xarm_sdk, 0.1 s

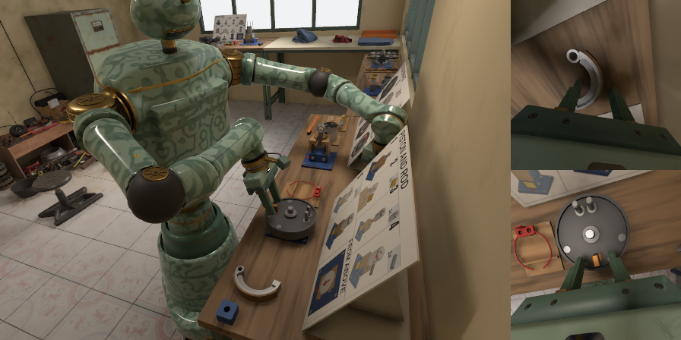R 414 -28 70, 29 7 -95, 23 -97 -1, 44. L 618 247 28, 1 0 -100, 93 -36 1, 50. Base. Camera 755 -541 582, -51 67 -54, 82 56 -8
right.set_servo_cartesian([414.2, -28.0, 69.9, -179.7, -17.4, 13.3])
right.set_gripper_position(339)
left.set_servo_cartesian([618.5, 246.7, 27.5, 179.6, -0.4, 69.1])
left.set_gripper_position(386)
base.move(0.0, 0.0, 0.0)

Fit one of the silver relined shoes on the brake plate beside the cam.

right.set_servo_cartesian([416.2, -39.1, 95.7, -181.9, -16.5, 20.7])
left.set_servo_cartesian([618.6, 246.9, 18.2, 179.5, -0.4, 69.1])
base.move(0.2, 0.0, 0.0)
